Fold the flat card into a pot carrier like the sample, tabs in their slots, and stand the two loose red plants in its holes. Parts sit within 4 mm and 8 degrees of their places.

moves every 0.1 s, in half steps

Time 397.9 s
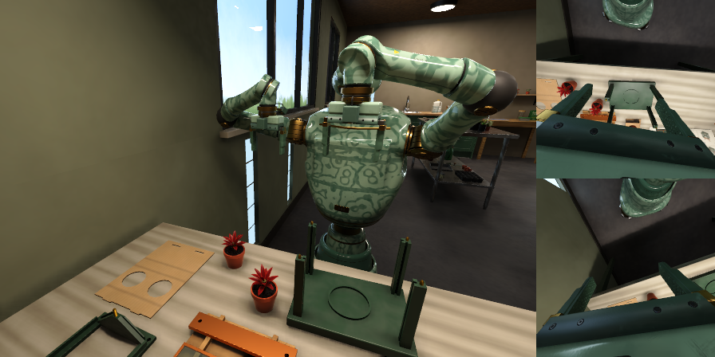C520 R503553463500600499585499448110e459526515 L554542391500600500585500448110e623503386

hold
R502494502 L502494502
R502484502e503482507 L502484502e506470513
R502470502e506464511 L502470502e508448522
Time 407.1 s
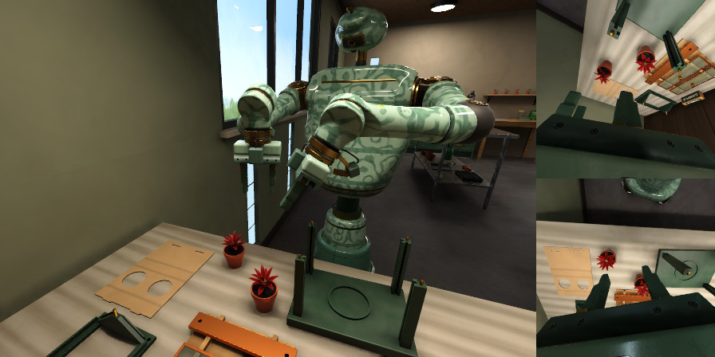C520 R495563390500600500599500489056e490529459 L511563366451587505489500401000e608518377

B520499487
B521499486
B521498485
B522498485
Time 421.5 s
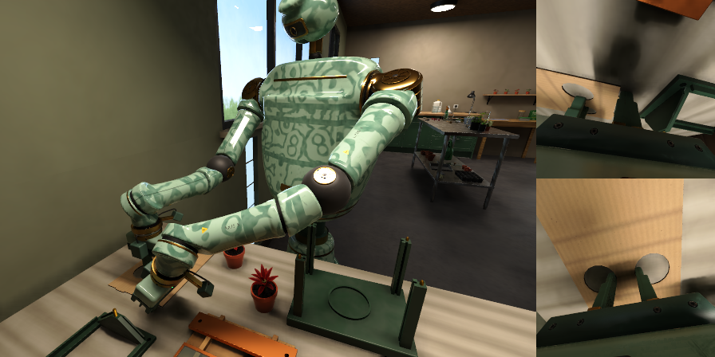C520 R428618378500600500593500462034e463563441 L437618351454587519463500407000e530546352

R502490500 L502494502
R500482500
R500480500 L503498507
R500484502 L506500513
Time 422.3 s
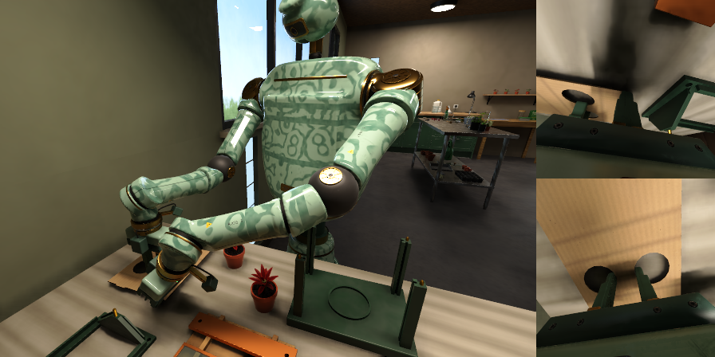C520 R428615379500600501593500464034e464563441 L439617354453587518463499407000e533546349

hold
hold
R499502494 L500500510
R499506494 L500500510502502498500
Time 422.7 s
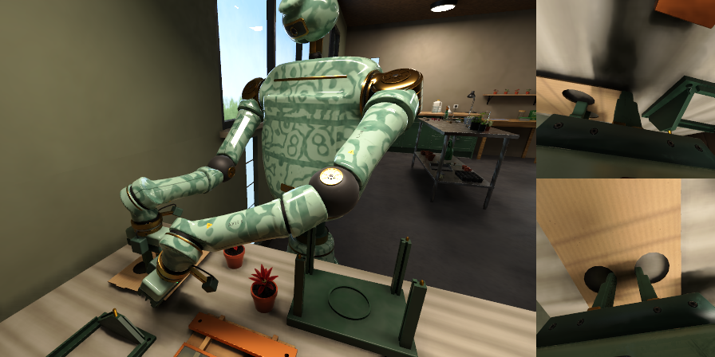C520 R428615378500600501593500464034e464563441 L439617354453587518463499407000e533546349

R499510494
R501512494 L502500513
R501510496 L503498515
R501508496 L503496517
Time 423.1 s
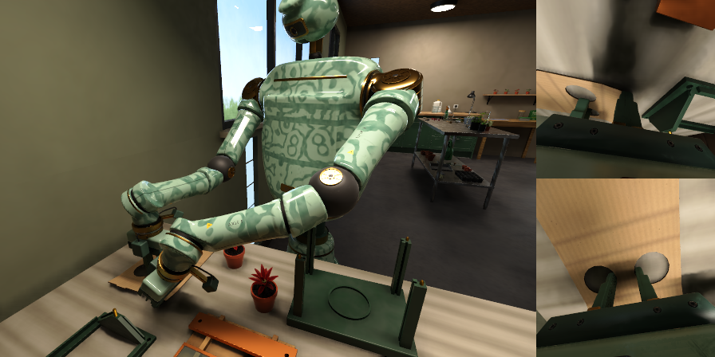C520 R428618378501600500593500464034e463563442 L439617354453587517463499407000e533546349

R499508494 L502492519
L504486521
R499506494 L505482525
L506482530
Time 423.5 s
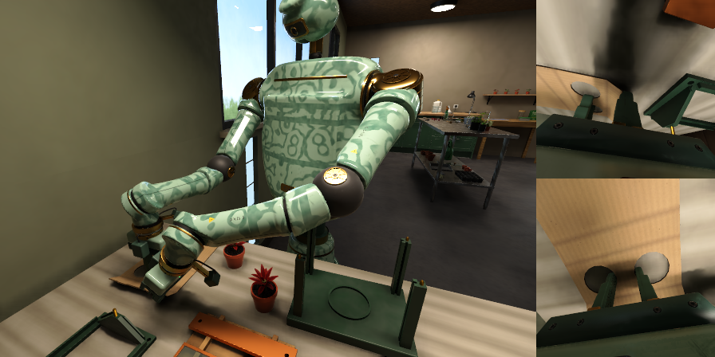C520 R428618378500600501593500464034e463563441 L440615356453587517464498407000e534545347

L507484536
L510490541
L512496543
L511502537
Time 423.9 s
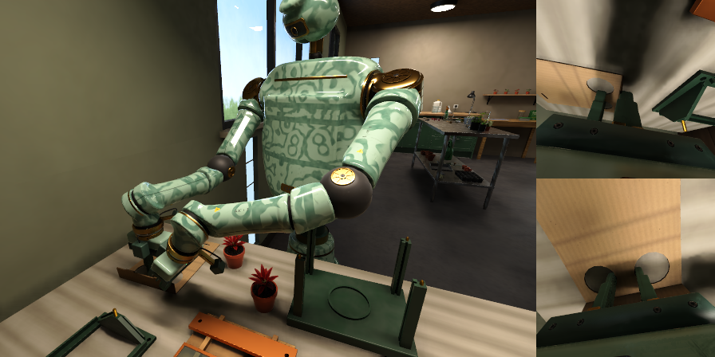C520 R428618378500600501593501464034e463563441 L442612361453586517463499407000e536545345

L500506508
R499502496 L490508480
L483510460
R499500496 L482512456
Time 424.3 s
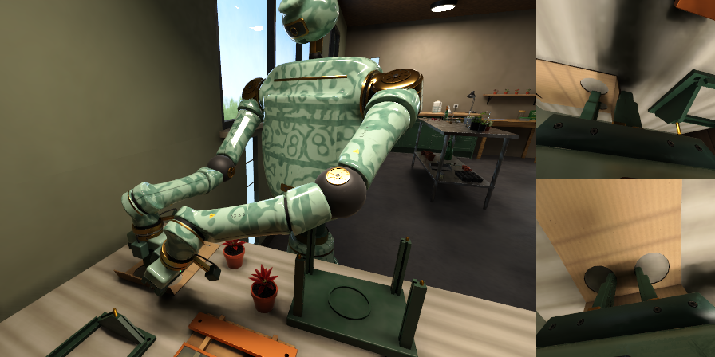C520 R428618378500600500593500462034e463563441 L440613357454587519462500407000e535545347

L488514469
R500498500500500500516 L495516485
L499514496
R502494502496500501500
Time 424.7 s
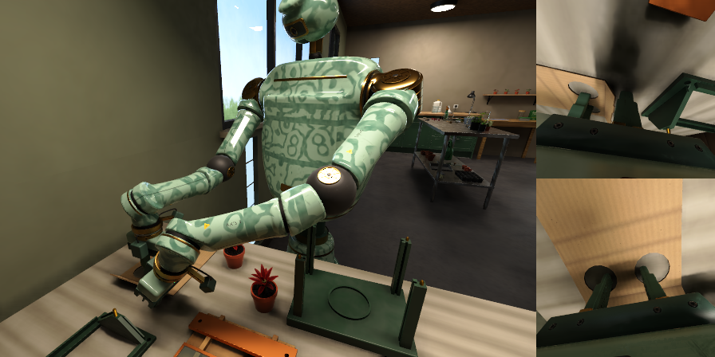C520 R428618378500600500593500462050e463563441 L438616353454587519462500407000e532545350

R508476512485500505500 L500502500
R517458526471500511490 L500500500
R530466543462500515500 L497498504498500498500
R538482556458500516500 L495498505497500495500
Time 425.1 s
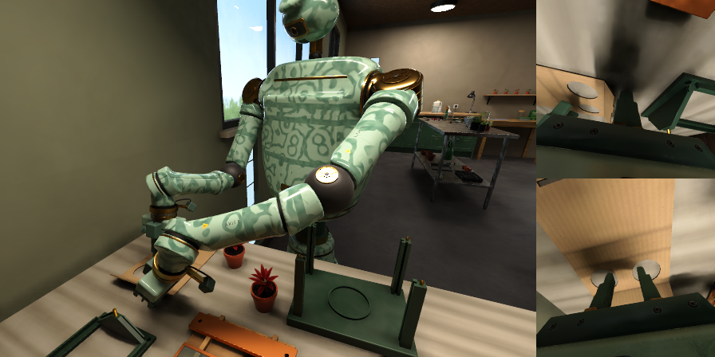C520 R432612384491597478592500462040e470573455 L438616354455587519462500407000e531545351

R544492559458500516500 L493500505497500493500
R547494560456500516500 L495500503498500491500
R547494560456500516500 L495498505496500491500
R547494560456500516500 L495498505495500493500
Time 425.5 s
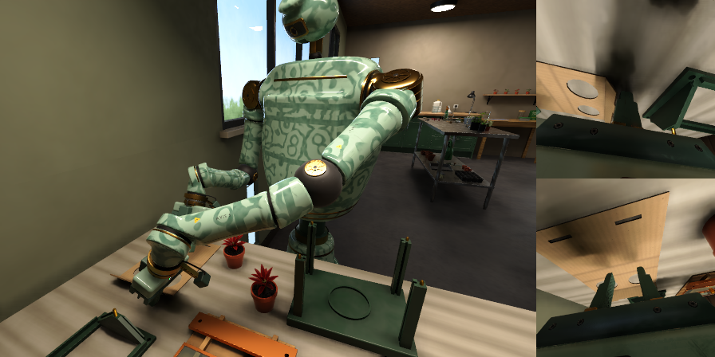C520 R442610397479584450592500461040e481582485 L436616354460590516462500408000e526543354

R544502555458500516500
R538512548462500515500
R524522533473498511500
R511530518485498505500 L500500500
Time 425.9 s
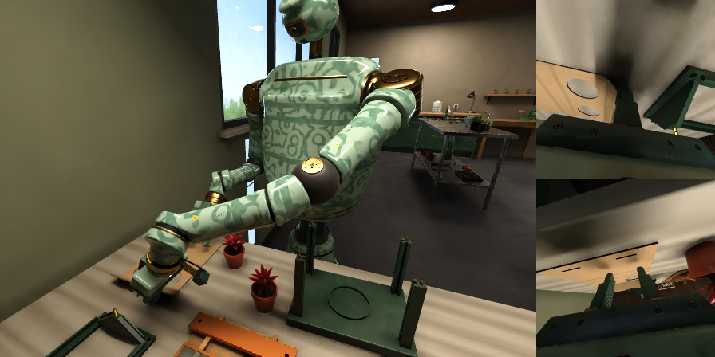C520 R448613405472568432593500462040e490579509 L436616354461591516462500407000e525543355

R503530507
R502524502
R502514500
R504514503502500500500
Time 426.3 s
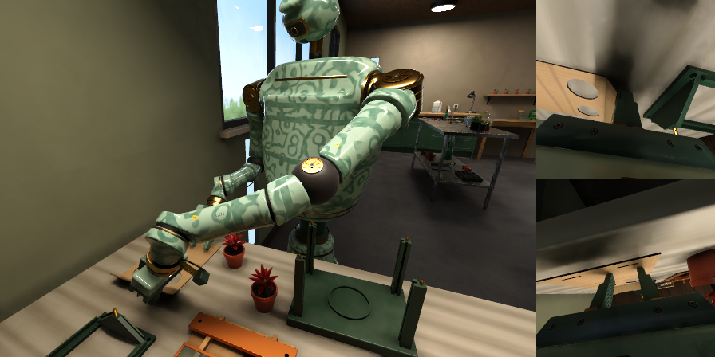C520 R448616405472566430593500462040e491578511 L436616355461591516462500407000e525543355

hold
hold
R500514502
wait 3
L498502498
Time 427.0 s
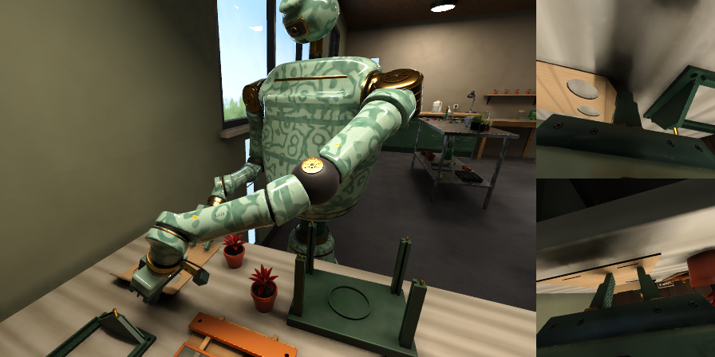C520 R448616405471565430593500462040e491578511 L436617355461591516462500407000e525543355

L496502497
hold
hold
L500500500
